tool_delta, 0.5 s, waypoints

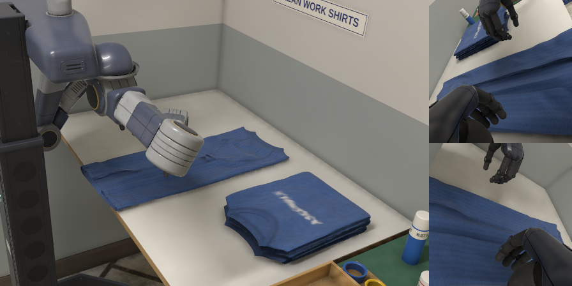R -88 789 1295, 0 100 0, -8 0 100, 39, tips 16 20 124, 21 74 125, 4 74 125, -13 74 122, -28 76 110. L -231 788 1524, 1 100 1, -87 0 50, 37, tips 15 -21 124, 21 -72 126, 4 -73 125, -13 -73 122, -27 -75 109. Base. Camera 1692, 3 47 88, 100 -7 0

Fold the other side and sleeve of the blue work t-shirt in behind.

R496503502501501500500t499500501i500500500m500500500r500500500l500500500 L495498502500501500499i500500500m501499500r500500500l500500500
